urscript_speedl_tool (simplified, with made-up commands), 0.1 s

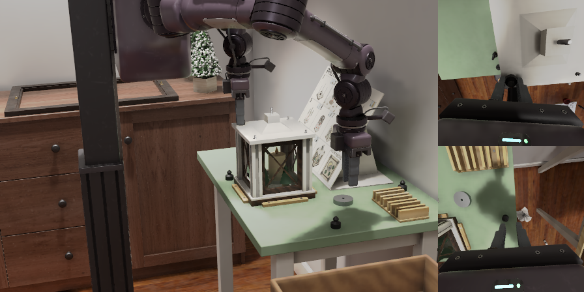R 287 549 1401, 0 100 1, 24 0 -97, 22. L 40 484 1719, 0 100 -1, 5 -1 -100, 23. Base. Camera 682, -1 31 95, 100 4 0

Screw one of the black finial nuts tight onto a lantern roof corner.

right: speedl(in_tool([0.000, 0.000, 0.000, 0.00, 0.00, 0.00]), a=5)
right: rq_move(205)
left: speedl(in_tool([0.000, 0.000, 0.000, 0.00, 0.00, 0.00]), a=5)
left: rq_move(224)
set_base([0.000, 0.000, 0.00])
